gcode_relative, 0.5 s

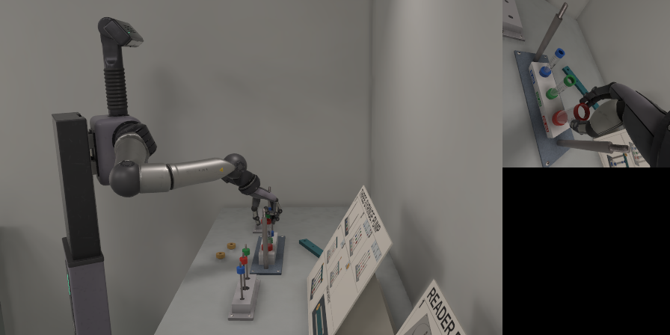R 377 -407 132, -2 1 -100, 100 -1 -2, 32, tips 12 17 104, 20 61 105, 5 62 106, -8 33 55. Base. Camera -222 -1709 604, 39 90 -21, 91 -40 -4

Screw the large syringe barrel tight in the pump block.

G91 G1 X0.2 Y0.2 Z-0.3 A-0.2 B0.0 C57.6 S31.3
